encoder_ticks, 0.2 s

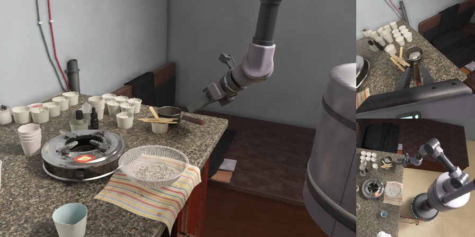R joints -5 70 105 142 51 -8, 599 127 86, 66 35 -66, 44 -90 -3, 31. Torso joints 286. Camera -294 608 470, 83 -39 -39, -41 -91 4
1989,2842,3246,3663,2629,1955,31,286

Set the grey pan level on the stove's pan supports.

1986,2868,3219,3663,2631,1957,31,286
